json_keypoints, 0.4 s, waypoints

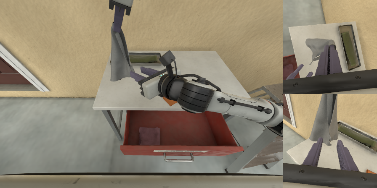R 488 14 1033, 76 52 -39, 56 -83 0, 40. L 553 82 1179, 46 32 -83, 89 -8 45, 2. Base. Head 0 52. Camera 145 0 1328, 62 0 -79, 0 -100 0
{"right": {"points": [396.8, -47.6, 1079.3, 471.6, 39.2, 1032.7, 505.1, -10.3, 1032.5]}, "left": {"points": [498.4, 44.4, 1279.1, 562.7, 81.6, 1184.2, 543.2, 83.4, 1174.2]}, "base": [0.0, 0.0, 0.000], "head": [0.002, 0.907]}

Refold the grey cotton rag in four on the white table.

{"right": {"points": [410.0, -39.6, 1071.7, 488.6, 41.6, 1025.1, 514.5, 3.3, 1025.0]}, "left": {"points": [498.6, 44.1, 1279.2, 562.6, 81.4, 1184.1, 543.8, 83.1, 1174.5]}, "base": [-0.1, 0.0, 0.000], "head": [0.002, 0.908]}
